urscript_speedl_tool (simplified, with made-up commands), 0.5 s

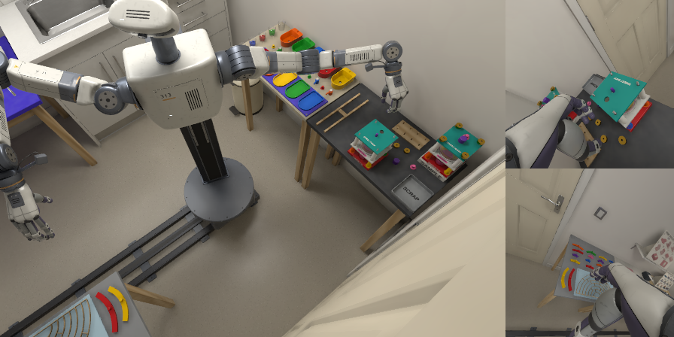R -673 872 312, 0 100 0, 30 0 -95, 96, tips 15 -12 123, 21 106 124, 4 106 125, -13 107 122, -28 104 102. L 505 1067 851, 1 100 0, -33 0 94, 36, tips 15 -22 124, 24 -74 125, 6 -72 125, -10 -40 66, -22 -39 59. Base. Camera 1276, -5 88 47, 100 6 0

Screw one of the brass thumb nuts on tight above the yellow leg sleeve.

right: speedl(in_tool([0.000, 0.000, 0.000, 0.00, 0.00, 0.00]), a=5)
right: rq_move(0)
right: set_thumb([0.000, 0.000, 0.000])
right: set_index([0.000, 0.000, 0.000])
right: set_middle([0.000, 0.000, 0.000])
right: set_ring([0.000, 0.000, 0.000])
right: set_little([0.000, 0.000, 0.000])
left: speedl(in_tool([0.001, 0.000, 0.222, -0.01, 0.01, -0.43]), a=5)
left: rq_move(152)
left: set_thumb([0.000, 0.000, 0.000])
left: set_index([0.000, 0.000, 0.000])
left: set_middle([0.000, 0.000, 0.000])
left: set_ring([0.000, 0.000, 0.000])
left: set_little([0.000, 0.000, 0.000])
set_base([0.000, 0.000, 0.000])
